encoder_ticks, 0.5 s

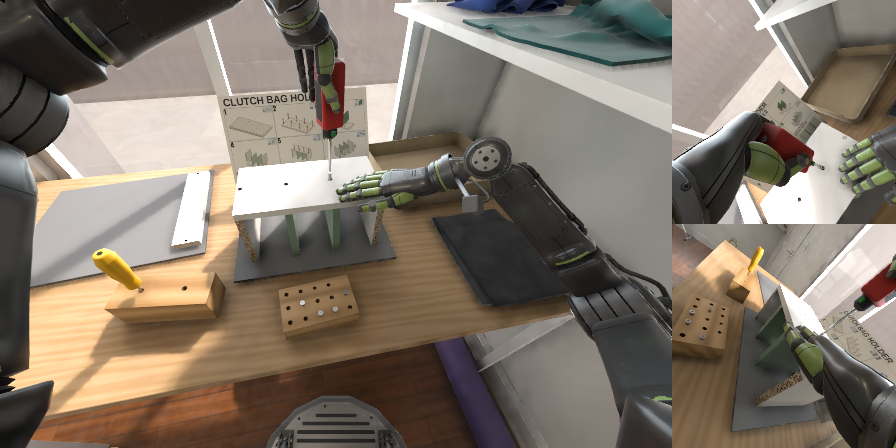R joints 52 39 -38 101 90 -74 -32, 480 -102 137, 7 23 -97, 23 94 24, 30, tips 55 104 74, 27 143 97, 4 155 101, -18 145 97, -40 123 85. L joints 116 18 -87 76 84 -80 48, 564 20 351, 2 -2 -100, -98 22 -2, 26, tips 40 -28 121, 17 -73 125, 3 -63 123, -12 -59 120, -28 -64 109. Torso joints 358. Base. Head 0 47. Camera 97 0 526, 68 0 -73, 0 -100 0
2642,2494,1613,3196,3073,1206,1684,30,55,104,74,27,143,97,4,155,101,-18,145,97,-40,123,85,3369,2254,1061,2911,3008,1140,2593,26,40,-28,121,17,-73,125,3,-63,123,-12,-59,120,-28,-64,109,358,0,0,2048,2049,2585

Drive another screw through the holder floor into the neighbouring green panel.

2664,2481,1570,3178,3039,1160,1702,15,55,104,74,26,133,107,6,125,124,-17,142,102,-40,123,85,3355,2255,1060,2913,3010,1149,2583,11,32,-68,103,20,-44,116,4,-55,119,-12,-59,120,-27,-64,109,357,0,0,2048,2047,2584
